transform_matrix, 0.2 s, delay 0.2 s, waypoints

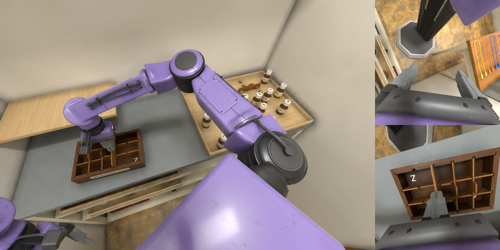R 514 -17 95, -5 3 -100, 48 88 0, 3. L 239 200 165, -50 1 -86, -54 77 32, 94. Base. Head -44 55. Camera 101 -50 641, 41 -40 -82, -69 -72 0
right matrix: -0.875 0.481 -0.053 0.514 0.481 0.877 0.025 -0.017 0.059 -0.004 -0.998 0.095; gripper: 0.003
left matrix: -0.671 -0.545 -0.503 0.239 -0.632 0.775 0.005 0.200 0.387 0.321 -0.864 0.165; gripper: 0.094
base: 0.000 0.000 0.000
head: -0.768 0.963

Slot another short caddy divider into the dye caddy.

right matrix: -0.870 0.480 -0.107 0.514 0.476 0.877 0.065 -0.017 0.125 0.006 -0.992 0.089; gripper: 0.000
left matrix: -0.672 -0.545 -0.502 0.239 -0.630 0.777 0.001 0.200 0.389 0.316 -0.865 0.165
head: -0.759 0.963
